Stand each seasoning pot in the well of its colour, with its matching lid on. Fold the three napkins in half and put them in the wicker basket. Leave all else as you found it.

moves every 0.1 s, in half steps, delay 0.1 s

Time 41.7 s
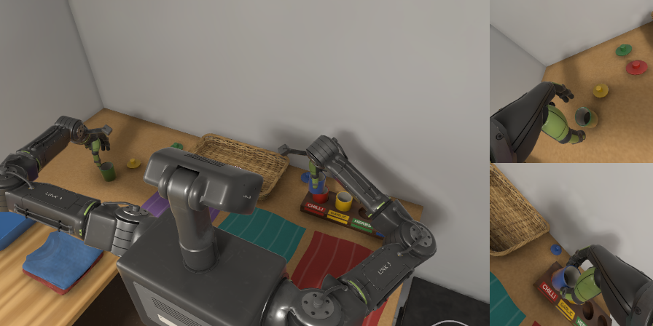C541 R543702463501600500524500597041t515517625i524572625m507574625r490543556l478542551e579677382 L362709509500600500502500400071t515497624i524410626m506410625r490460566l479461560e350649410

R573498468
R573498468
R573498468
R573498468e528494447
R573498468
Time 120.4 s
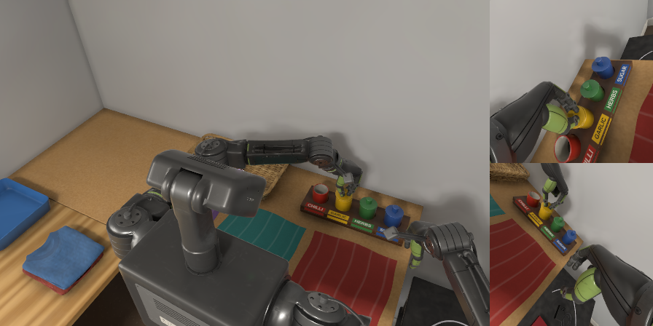C541 R590702393499600500524500597043t515518624i524576626m506576625r490540566l478539559e589663294 L564712458500600501411500455006t515466624i523449624m505441624r490457556l478459551e465670455

hold
hold
hold
Lt497488496i500499500m501511495
L499498498
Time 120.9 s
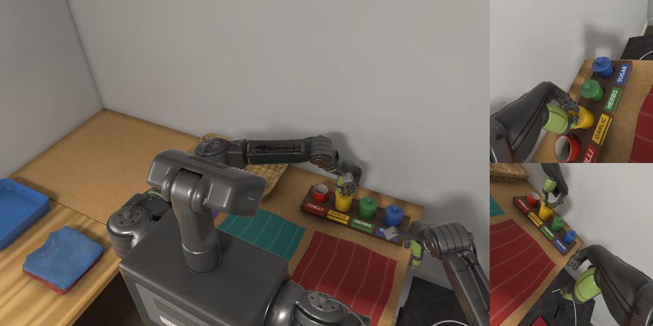C541 R590702393499600500524500597043t515518624i524576626m506576625r490540566l478539559e589663294 L564712458500600500411500455006t515465624i523449624m505441624r490457556l478459551e465670455

L501498497
Li500501500
L497500499
L497502499
L497502499
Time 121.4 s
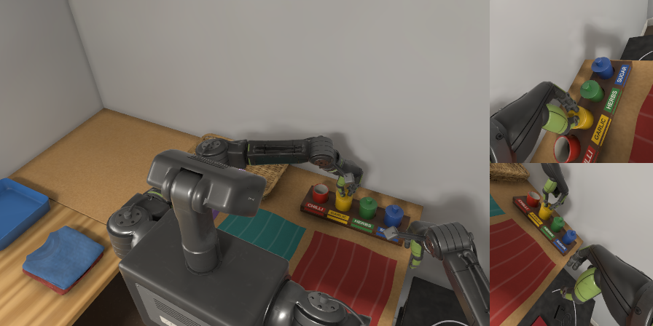C541 R590702393499600500524500597043t515518624i524576626m506576625r490540566l478539559e589663294 L564712458500600500411500455007t515466624i524448624m507441624r490457556l478459551e465670455

L497504499t498485495
L498506501t498483494i499502500m499512495
L498508501t498481493i499503499m499513494
L498506501t498484494i499501499m499513494
L497504499t498486496i500499500m499512495
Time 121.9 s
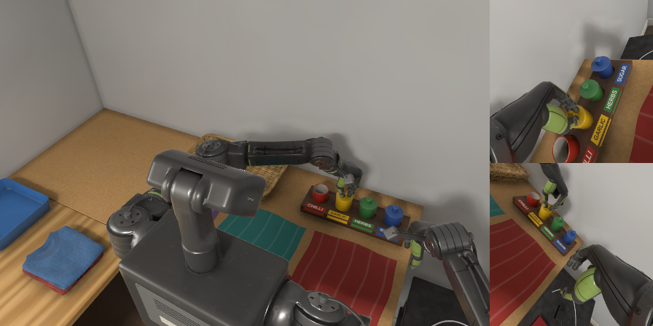C541 R590702393499600500524500597043t515518624i524576626m506576625r490540566l478539559e589663294 L564713458500600500411500455006t514466624i523449625m507440625r490457556l478459551e465670455

L497498499t499484495i500500499m499513494
Lt499483494i500501500
L497498499
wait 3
L497500499t499487496i500500499m498512495
L497502499
L497504499t499486495m498513494
Lt499484494i500501500
Lt500482493i499502500m500514493
Lt501482494i498507498m500513494
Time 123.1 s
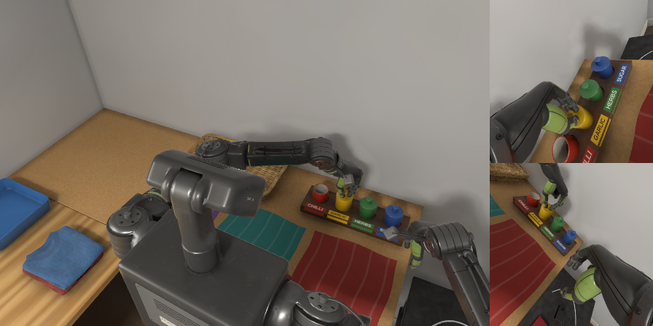C541 R590702393499600500524500597043t515518624i524576626m506576625r490540566l478539559e589663294 L564713458500600500411500455006t514466624i523448624m505440625r490457556l478459551e465671455

Li498505498m500514494
Lt500482493
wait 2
L496502500t500491497i500502499m500507497
L496500500t500500501i500501500m500501500
Lt500502500i500498500m500498500
L497500499t500504500i500496500m500496500
